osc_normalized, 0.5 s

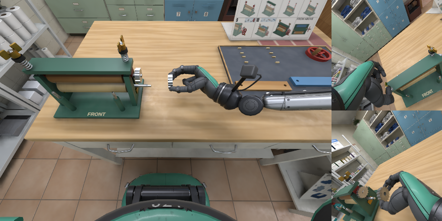R 458 -25 89, 3 97 -25, 100 -2 3, 34, tips 14 19 124, 24 69 125, 6 67 125, -10 43 56, -22 42 51. L 420 308 279, 0 0 -100, -100 0 0, 18, tips 17 -24 107, 17 -70 107, 6 -43 74, -10 -40 66, -21 -39 60. Base. Head 0 46. Camera 178 0 381, 50 0 -86, 0 -100 0

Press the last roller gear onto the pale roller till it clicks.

[-0.002, 0.115, -0.040, 0.063, 0.016, 0.022, 0.60, 0.000, 0.000, 0.000, 0.000, 0.000, 0.000, 0.000, 0.000, 0.000, 0.000, 0.000, 0.000, 0.000, 0.000, 0.000, 0.000, 0.000, 0.000, 0.000, 0.000, 0.000, 0.62, 0.000, 0.000, 0.000, 0.000, 0.000, 0.000, 0.000, 0.000, 0.000, 0.000, 0.000, 0.000, 0.000, 0.000, 0.000, 0.000, 0.000, 0.000, 0.000, 0.000]
